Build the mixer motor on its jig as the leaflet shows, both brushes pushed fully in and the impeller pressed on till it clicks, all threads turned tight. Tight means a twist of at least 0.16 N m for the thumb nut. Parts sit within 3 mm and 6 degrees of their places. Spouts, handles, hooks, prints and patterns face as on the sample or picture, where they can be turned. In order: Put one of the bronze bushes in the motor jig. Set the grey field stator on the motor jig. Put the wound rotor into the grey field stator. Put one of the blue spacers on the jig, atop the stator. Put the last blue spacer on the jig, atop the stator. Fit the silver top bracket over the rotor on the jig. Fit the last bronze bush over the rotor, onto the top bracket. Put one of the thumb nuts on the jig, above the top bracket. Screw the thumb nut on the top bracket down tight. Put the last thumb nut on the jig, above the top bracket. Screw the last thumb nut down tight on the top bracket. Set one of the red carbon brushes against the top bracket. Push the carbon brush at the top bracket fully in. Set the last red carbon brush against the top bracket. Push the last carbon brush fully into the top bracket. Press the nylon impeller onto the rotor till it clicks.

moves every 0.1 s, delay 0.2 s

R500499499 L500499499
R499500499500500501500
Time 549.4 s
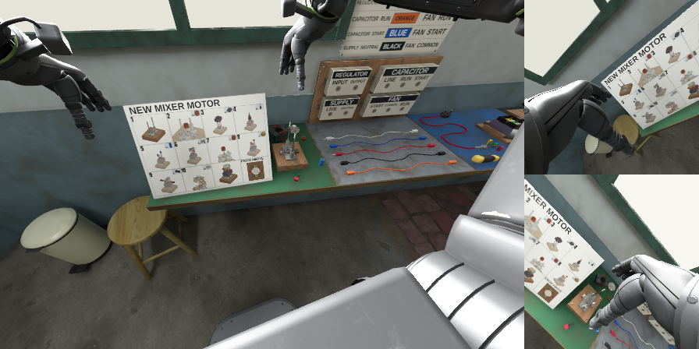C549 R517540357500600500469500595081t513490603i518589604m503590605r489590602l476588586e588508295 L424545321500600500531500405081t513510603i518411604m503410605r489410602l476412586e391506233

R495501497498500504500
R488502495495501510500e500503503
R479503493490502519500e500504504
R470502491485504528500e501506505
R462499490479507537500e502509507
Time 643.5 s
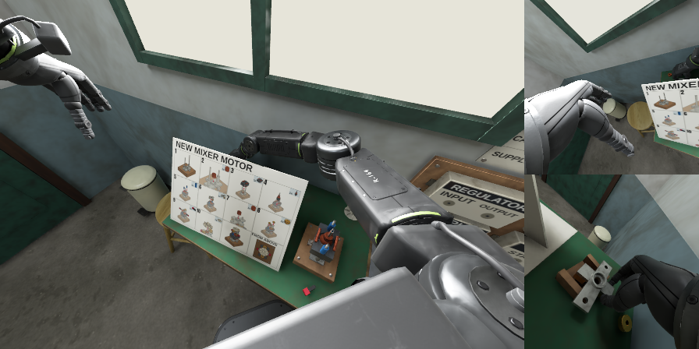C549 R473642381500600500415500553008t513525604i513554605m505538553r491535547l482535542e545571323 L424545321500600500531500405081t513510603i518411604m503410605r489410602l476412586e391505233

hold
Rt501513496i502486495
Rt501505499i501496499
Rt501500500i500501500
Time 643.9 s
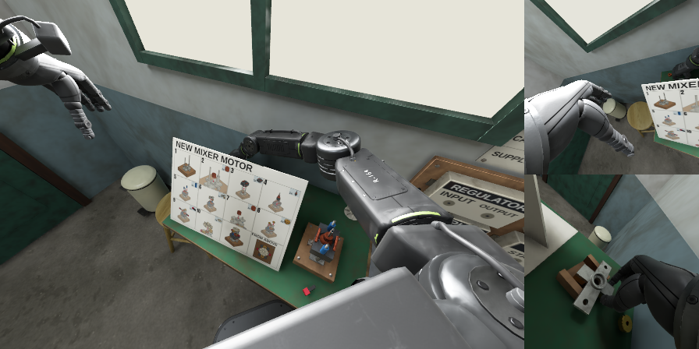C549 R472642381500600500415500553009t512525604i513554605m505538553r492536547l482535542e545571323 L424545321500600500531500405081t513510603i518411604m503410605r489410602l476412586e391505233

Rt501499500i500501500
Rt500498500i500502500
Rt500498500i500502500
Rt500494500i500505500m500500501r500499501l500500501
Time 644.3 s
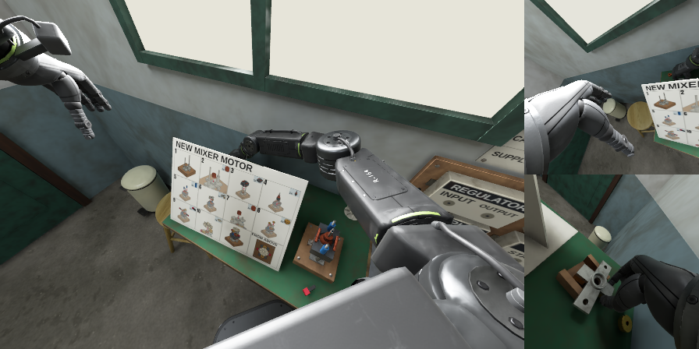C549 R472642381500600500415500553011t513523604i513556606m505538553r492536547l482535542e545571323 L424545321500600500531500405081t513510603i518411604m503410605r489410602l476412586e391505233

Ri500505500m500499505r500499503l500499503
Rm500498506r500497504l501497504
Rm500499506r500499505l500499504
R501498499m500500505l500500502
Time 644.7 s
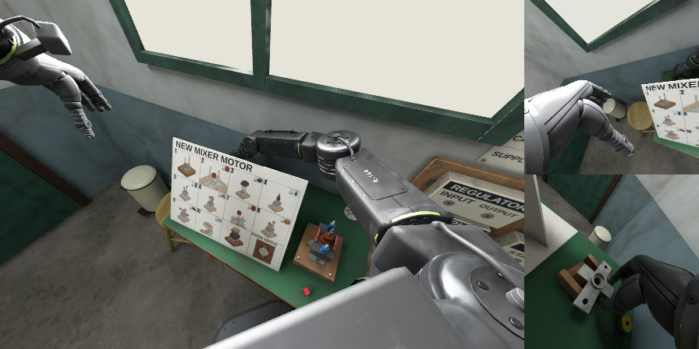C549 R472642381500600500415500553019t513518604i513561605m505537556r492535548l481534544e545571323 L424545321500600500531500405081t513510603i518411604m503410605r489410602l476412586e391505233

R501493499r500500502l500500501
R501486499t500498500i500502500r500500502l500500501e500490503
R501480499499503501500t500492500i500507500
R501478499498507501500t500491500i500508500r500500502l501500501
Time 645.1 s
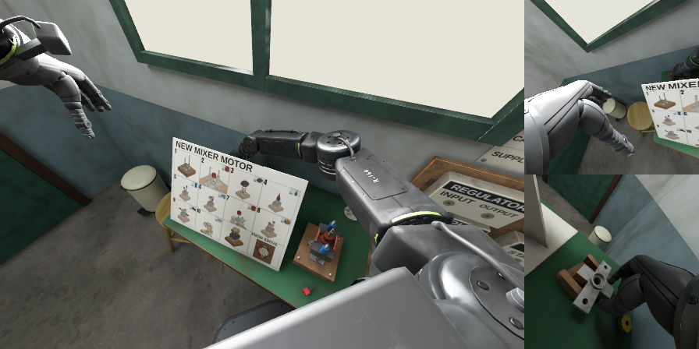C549 R472640381500600500415500553020t513517604i513563606m505537562r492534553l482533547e545570323 L424545321500600500531500405081t513510603i518411604m503410605r489410602l476412586e391505233

R501479499495512503500r500500502l501499502
R501483499493517504500
R501487497492520505500
R500488497492521506500l500500501
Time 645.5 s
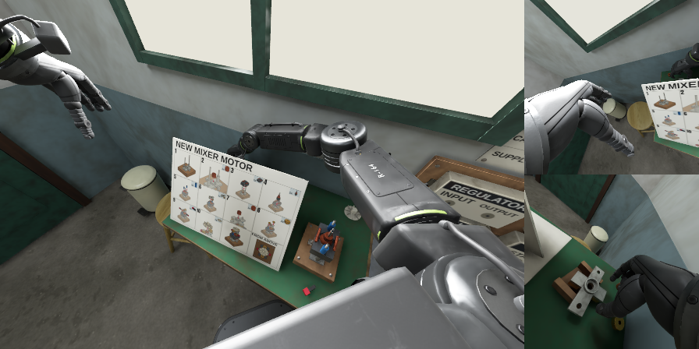C549 R472634381498600497420500560032t512509604i513570606m505537562r492534555l482533549e547564325 L424545321500600500531500405081t513510603i518411604m503410605r489410602l476412586e391505233

R500489495492522507500
R499488495493522508500e503484501
R499489493494522508500
R498490492494522509500
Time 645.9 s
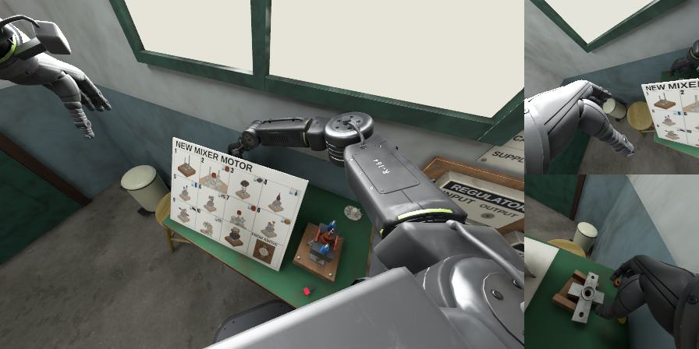C549 R472630380488599489439501579033t513508604i513570606m505537562r492534556l482533550e548559325 L424545321500600500531500405081t513510603i518411604m503410605r489410602l476412586e391505233

R497493490495522509500
R497498489496522509500
R497503490497522510500
R499509492498521510500e503509500
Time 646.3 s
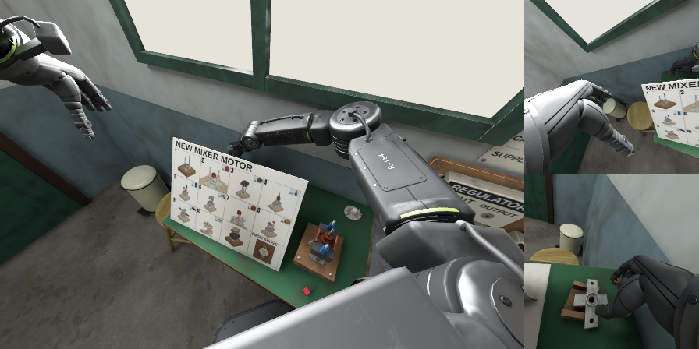C549 R471628378477597488457501590033t513508604i513570606m505537562r492534556l482533550e550555325 L424545321500600500531500405081t513510603i518411604m503410605r489410602l476412586e391505233

R500512495499517508500e500511500
R501513497499512506500
R500509499
hold
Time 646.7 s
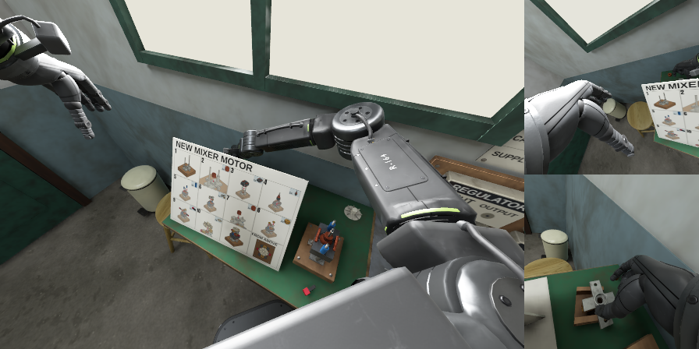C549 R470630376466594492478500598033t513508604i513570606m505537562r492534556l482533550e551557325 L424545321500600500531500405081t513510603i518411604m503410605r489410602l476412586e391505233

hold
R501500499
hold
hold
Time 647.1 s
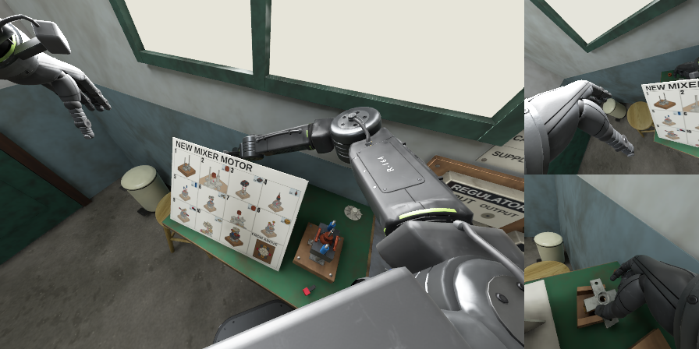C549 R470632376463593493482500598033t513508604i513570606m505537562r492534556l482533550e551559325 L424545321500600500531500405081t513510603i518411604m503410605r489410602l476412586e391505233

R501505498
R501511498501499500500
R501517498
R501521499t500503500i500498500
R501519499t500505500i500495500
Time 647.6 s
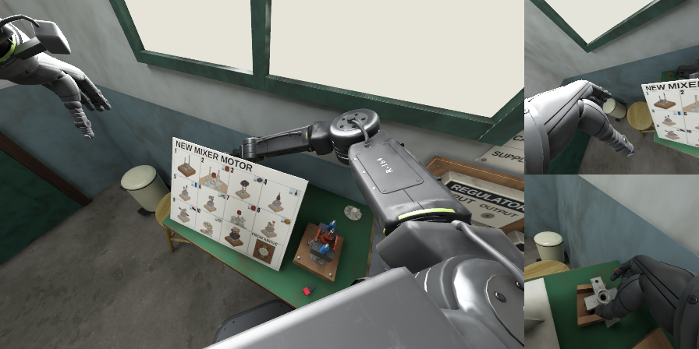C549 R470635376464593493481500598033t513508604i513570606m505537562r492534556l482533550e551561325 L424545321500600500531500405081t513510603i518411604m503410605r489410602l476412586e391505233

R501515499t500505500
Rt500505500i500495500
Rt500504500i500495500
Rt500504500i500495500
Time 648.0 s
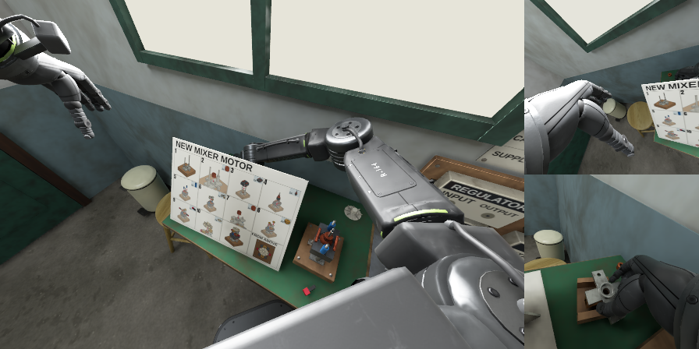C549 R470640376463593493481500598027t513512604i513565606m505537562r492534556l482533550e550565325 L424545321500600500531500405081t513510603i518411604m503410605r489410602l476412586e391505233

R500503499500500500500t500504500i500494500
Rt500504500i500497500
Rt499502500i500497499
Rt500508499i501492498m500500499r500500499l500500499
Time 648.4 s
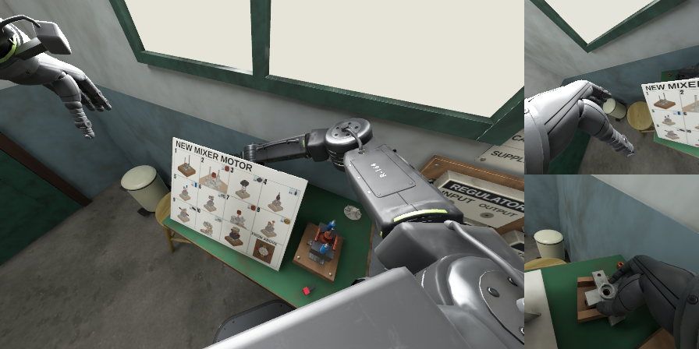C549 R470640376463593493481500598023t513513604i513561606m505537562r492534556l482533550e549565325 L424545321500600500531500405081t513510603i518411604m503410605r489410602l476412586e391505234

Rt500514498i501486497m500500497r500500497l501500498
Rt501516497i502486496
Rt500517497m500500497l501500498
Ri502487497m500500497r500500498l501500498
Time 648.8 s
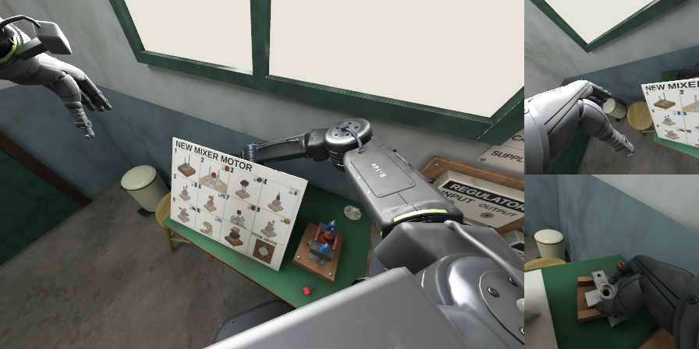C549 R470640376463593493481500598022t513514604i513558605m505537560r492534553l483533548e549565325 L424545321500600500531500405081t513510603i518411604m503410605r489410602l476412586e391505234

Rr500500498
Rm500500497r500500498l500500498
hold
Rm500500498r500500498l500500498
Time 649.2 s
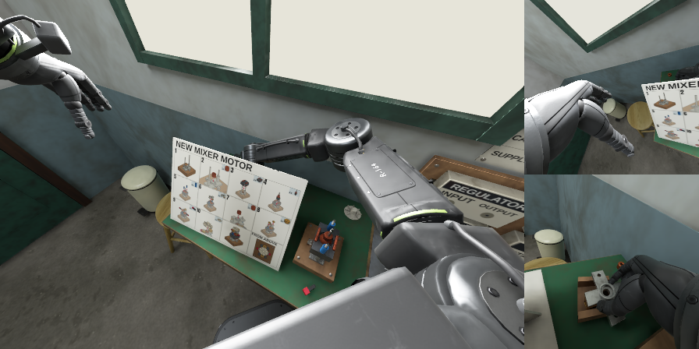C549 R470640376463593493481500598021t514514604i513559605m505537555r492534550l482533545e549565325 L424545321500600500531500405081t513510603i518411604m503410605r489410602l476412586e391505234

Rm500500498r500500498
hold
hold
Rm500501499r500501499l500501499
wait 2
R501496500
R501489500r499501499l500501499
R502476499501498500500
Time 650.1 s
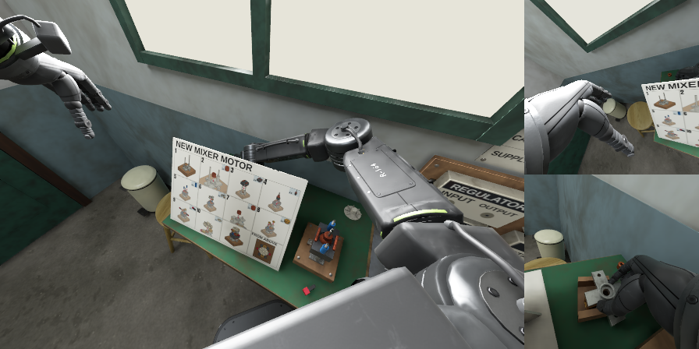C549 R470640376463593493481500598021t514515604i513559605m505538553r492534548l482534544e549565325 L424545321500600500531500405081t513510603i518411604m503410605r489410602l476412586e391505234

R503464497501496500500t501511499i501490498e509474502
R508451492501492501500t501507499i500494499r500501499l500501500e518464502
R513443488500489501500i500494499m500500501r500501500l500500501e524457499
R519438484500486501500t501507499i501492498e532453495
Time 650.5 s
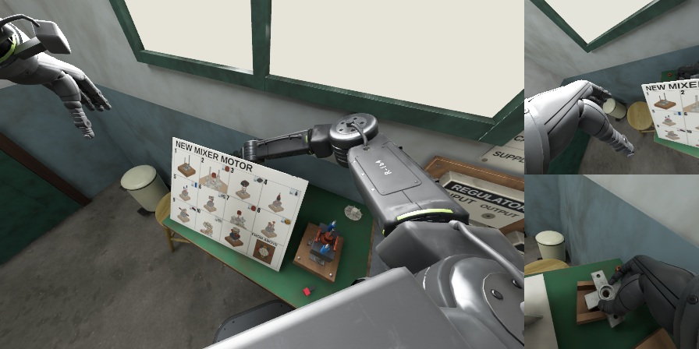C549 R470633375464593492478499598018t513517604i513557605m505538553r491535547l482535543e553558325 L424545321500600500531500405081t513510603i518411604m503410605r489410602l476412586e391505233

R522437481500484500500t500509499i501490498e536455491
R525437479500483500500t500511498i501489497m500500499e538460488
R526438476500482500500t500513498i501488497r500500499l500501499e540466485
R528439474500482500500t501514497i502487496
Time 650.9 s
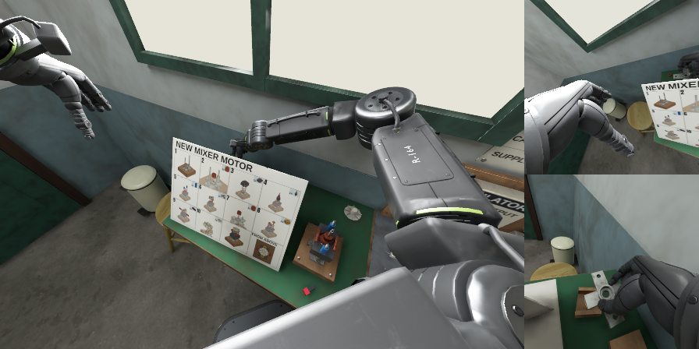C549 R476614371465593488464499593018t513517604i513557605m505538554r491536548l482535544e565543323 L424545321500600500531500405081t513510603i518411604m503410605r489410602l476412586e391505233

R528440471500481501500t501515497i502486496
R530443468500481501500
R530446464499480501500
R532450459499480500500
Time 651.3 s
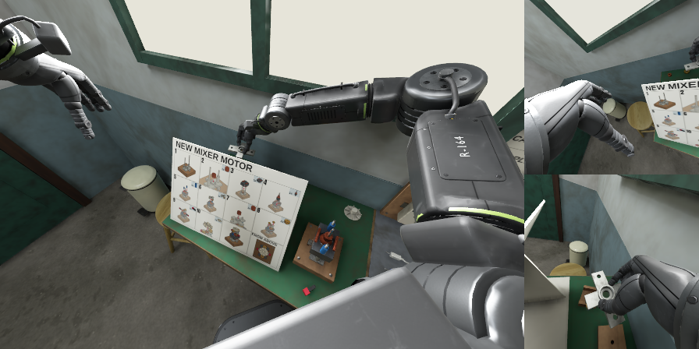C549 R485594362467593482446498584018t512517604i512557605m505538553r491536547l481535543e579536317 L424545321500600500531500405081t513510603i518411604m503410605r489410602l476412586e391505233

R532454455499480500500e539499476
R533459451499479500500e537500475
R533465447499479500500e535502474
R533471444499478500500
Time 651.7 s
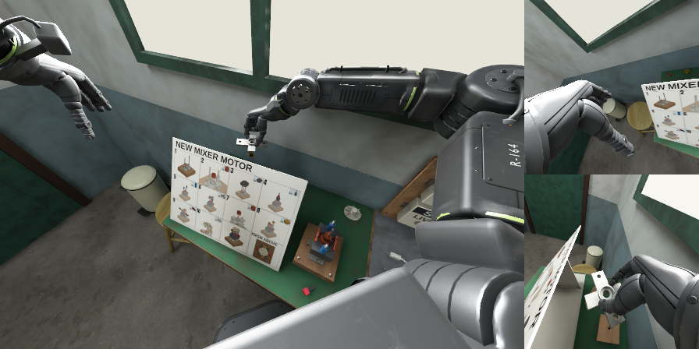C549 R495579349472593475430498571018t512517604i512557605m505538553r491536547l481536543e592535309 L424545321500600500531500405081t513510603i518411604m503410605r489410602l476412586e391505233

R535476442499478500500
R537482442499478500500
R539488442499477500500
R542495444499477499500
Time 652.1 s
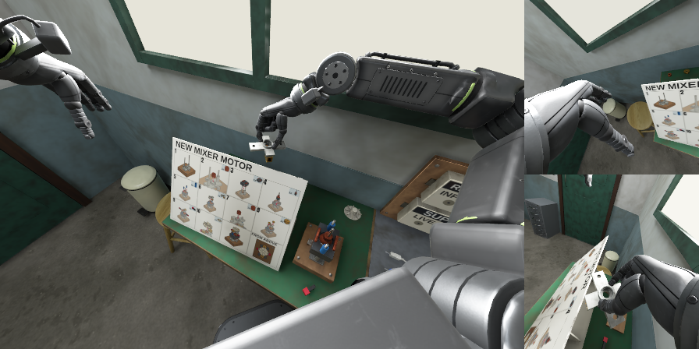C549 R506569332478593469415498553018t512517604i512557605m505538553r491536547l481536543e604538300 L424545321500600500531500405081t513510603i518411604m503410605r489410602l476412586e391505233

R544502446499477499500
R547511450499476499500
R549519455498476499500
R548528460498475499500
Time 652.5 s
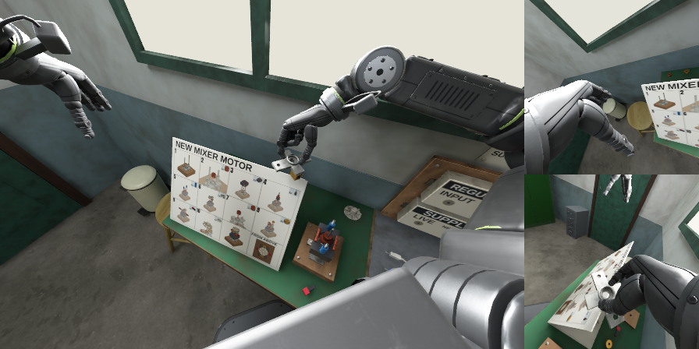C549 R520568314487593465405498530018t512517604i512557605m505538553r491536547l481536543e613546289 L423545321500600500531500405081t513510603i518411604m503410605r489410602l476412586e391505233

R546536464499475499500
R540545469499475499500
R533551475499475498500t500514497i503486496
R523555482499477498500
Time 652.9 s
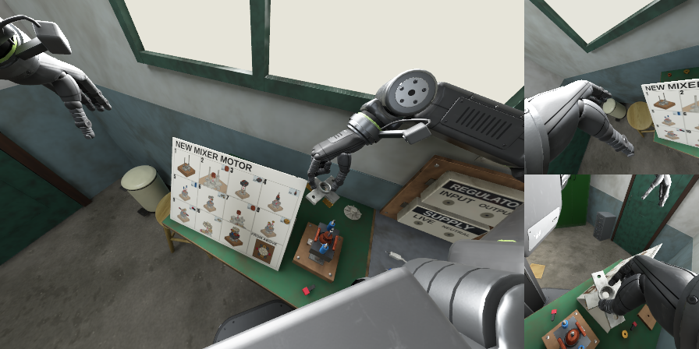C549 R535578301497592462400499504018t512517604i512557605m505538553r491536547l481536543e620553277 L423545321500600500531500405081t513510603i518411604m503410605r489410602l476412586e391505234

R515555488500480498500
R508550492500486499500
R504543495500491499500
R501534497
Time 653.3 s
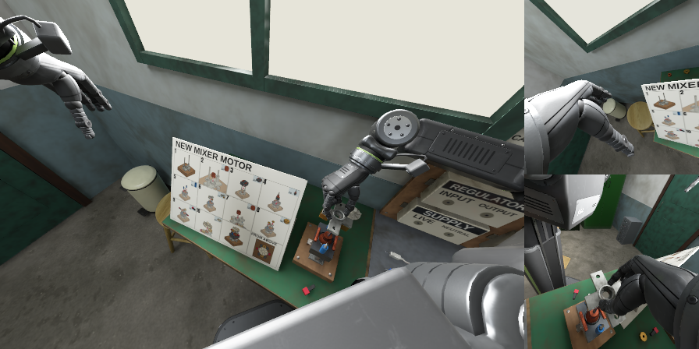C549 R543595296508592462402500479018t511517604i514557605m505538553r491536547l481536543e620556276 L423545321500600500531500405081t513510603i518411604m503410605r489410602l476412586e391505234

R500525498
R500515499
R500507499
Rt502510498i500491497
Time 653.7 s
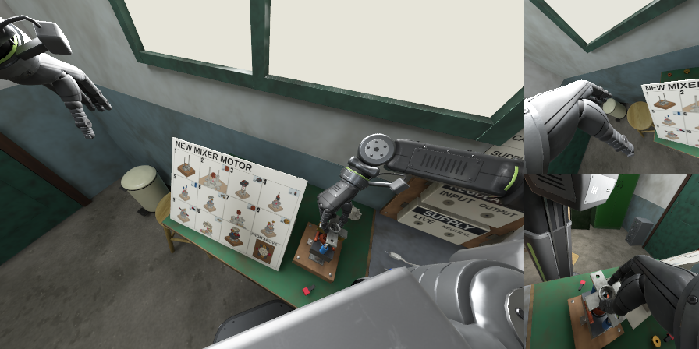C549 R544607295511592462404500474018t511517604i514557605m505538553r491536547l481536543e619556278 L423545321500600500531500405081t513510603i518411604m503410605r489410602l476412586e391505234

Rt502508498i500492498
Rt502510498i500491498
Rt501508499i501492499
Rt500505500i501494499m500500501
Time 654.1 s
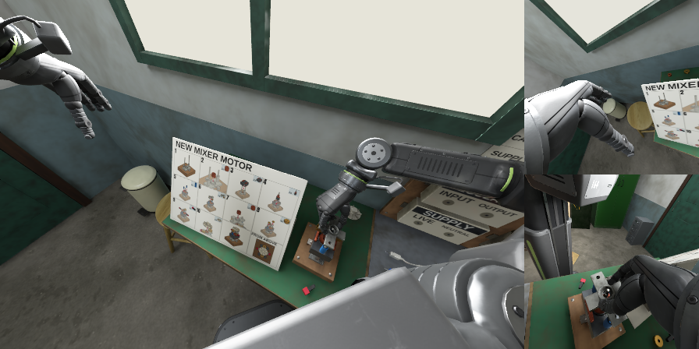C549 R544608295511592462404501474018t512517604i513557605m505538553r491536547l481536543e620556278 L423545321500600500531500405081t513510603i518411604m503410605r489410602l476412586e391505234

R500500499i501493498r500500501l501499501
R498501499497501496500
R497503499494502492500m500500501
R497505500494502491500
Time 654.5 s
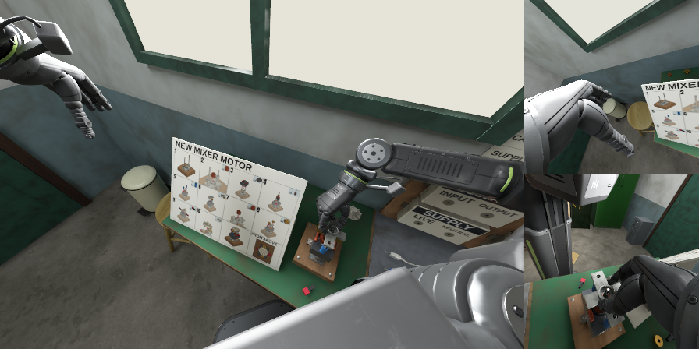C549 R544608295511592462404501474018t513517605i513557605m505538553r491536547l482535543e619556278 L423545321500600500531500405081t513510603i518411604m503410605r489410602l476412586e391505234

R498506500
R499506499498501497500
R500506498
R500506498
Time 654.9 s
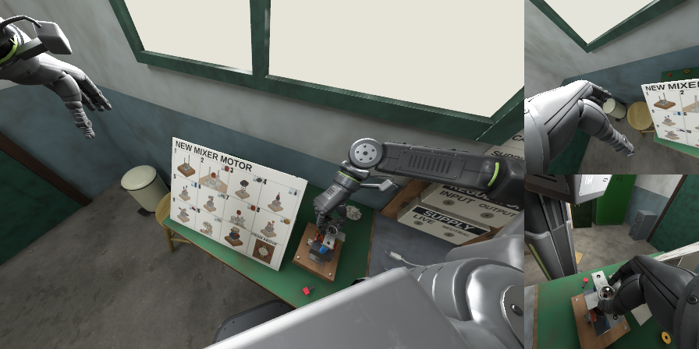C549 R543609295518588457403507475019t512516605i513557605m505538554r491536548l482535543e617556282 L423545321500600500531500405081t513510603i518411604m503410605r489410602l476412586e391505233

R500506499
R499506499
R499506499
hold
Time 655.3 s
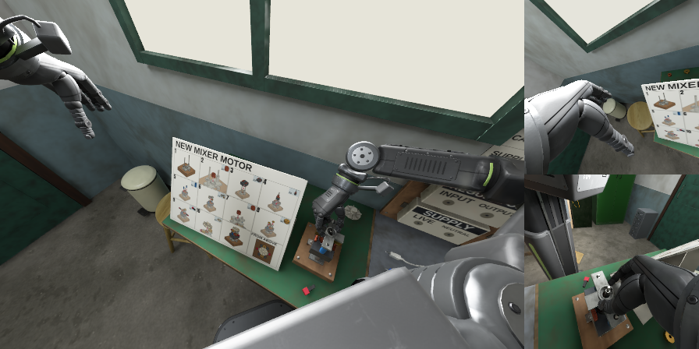C549 R543612295518588456403508476019t512516605i513557605m505538554r491536548l482535543e617556283 L423545321500600500531500405081t513510603i518411604m503410605r489410602l476412586e391505234

R500502499
Rt499508498r500500501l500500501
Rt499510498i501493499
Rt499511497i501491498m500500499r500500499l500501500
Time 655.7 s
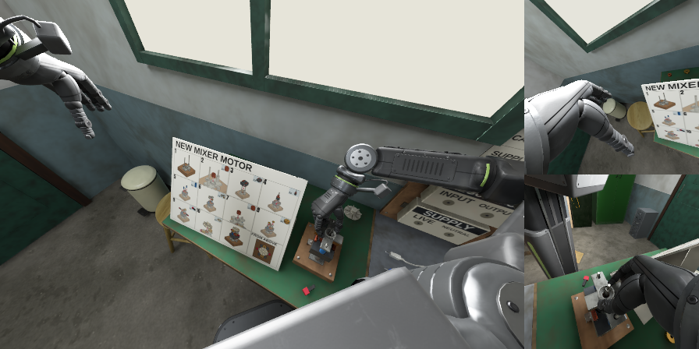C549 R543613295518588456403508476019t513516605i513557605m505538554r491536548l482535543e617556283 L423545321500600500531500405081t513510603i518411604m503410605r489410602l476412586e391505234

Rt499512498i501489498
Rt499513497i501487496l500500499
Rt500506499i501493499
Rt501500500i501500500m500500501r500500501l500500501
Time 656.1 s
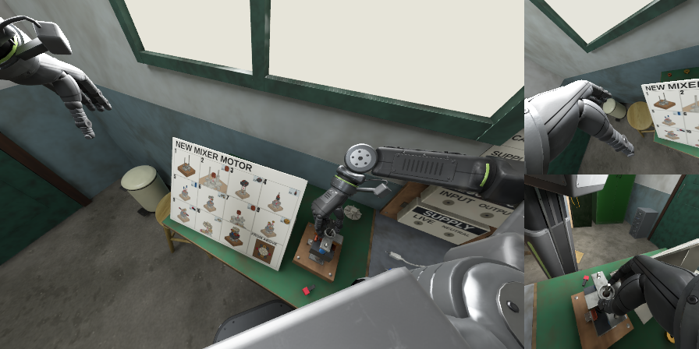C549 R543613295518588456403508476018t513517604i513557605m505538553r492536548l482535544e617556283 L423545321500600500531500405081t513510603i518411604m503410605r489410602l476412586e391505234

Rt500499500i500502500l500500501
Rt499499500i500502500
Rt499498500i500503500
Rt499497500i500503500
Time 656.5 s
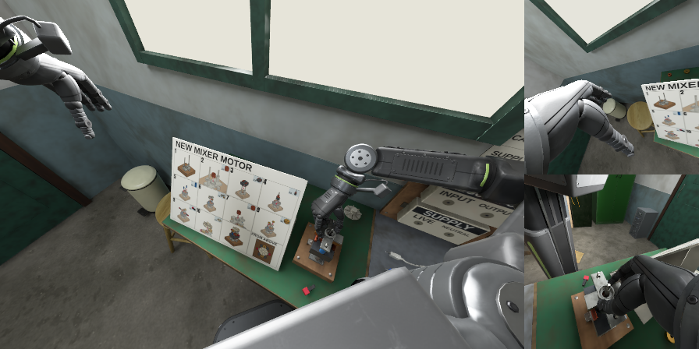C549 R543613295518588456403508476020t514516604i513559605m505538554r492536548l481535544e617556283 L423545321500600500531500405081t513510603i518411604m503410605r489410602l476412586e391505234

Rt499493500i500508500m500499503r500499502l501499502
Rt499493500m500500505r500499504l500499502
Rt499494500m500500505r500500503l501498504
Rt500499500m500500505r500501503
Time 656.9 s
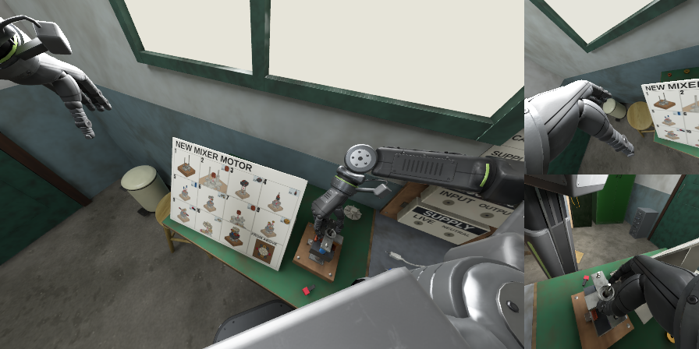C549 R543613295518588456403508476027t513511604i513564605m505537556r492535550l482534545e617556283 L423545321500600500531500405081t513510603i518411604m503410605r489410602l476412586e391505234

R500497499t500502500r500500502l501499503
R500492499t500503500
R500484498
R500475498r500499501l500500501
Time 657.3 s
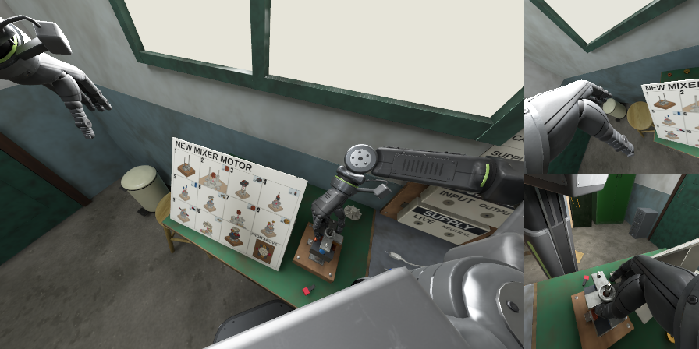C549 R543613295518588456403508476030t513509604i513567605m505537562r492535553l482533549e617556283 L423545321500600500531500405081t513510603i518411604m503410605r489410602l476412586e391505234

R500466499501501501500m500500501
R499458500504504503500
R497452502507507506500r500500501
R494448505510511509500
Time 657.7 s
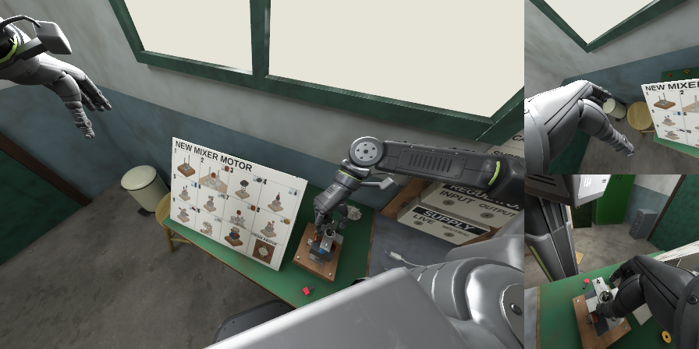C549 R543604295517589457403507476029t513511604i513567605m505537562r492534554l482533550e618555280 L423545321500600500531500405081t513510603i518411604m503410605r489410602l476412586e391505234

R489447510512513510500
R482447516514515509500
R474449521514515507500
R466451525514515506500
